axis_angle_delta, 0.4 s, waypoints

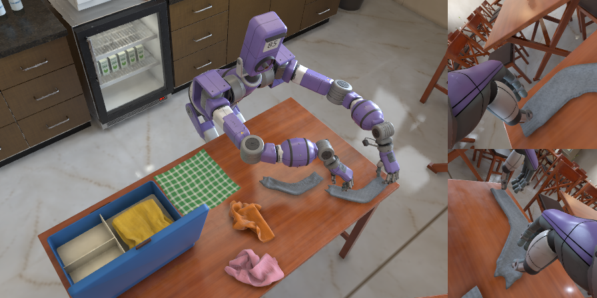R 667 77 57, 1 1 -100, 84 54 2, 26, tips 15 26 124, 21 67 125, 4 68 125, -13 68 122. L 759 251 57, 2 -1 -100, -98 21 -2, 26, tips 15 -27 124, 21 -67 125, 4 -68 125, -13 -68 121. Base. Camera 1143 -976 1486, -50 41 -77, 61 80 3

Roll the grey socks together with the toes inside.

right position: -0.4 -0.4 -3.9; rotation: 0.22 -0.46 0.86 1.8; gripper: 2.7; thumb: 0.0 0.0 0.0; index: 0.0 0.0 0.0; middle: 0.0 0.0 0.0; ring: 0.0 -0.1 0.0
left position: 0.0 -0.5 -3.9; rotation: 0.48 -0.69 -0.54 0.2; gripper: 2.6; thumb: 0.0 0.0 0.0; index: 0.0 0.1 0.0; middle: 0.0 0.0 0.0; ring: 0.0 0.0 0.0
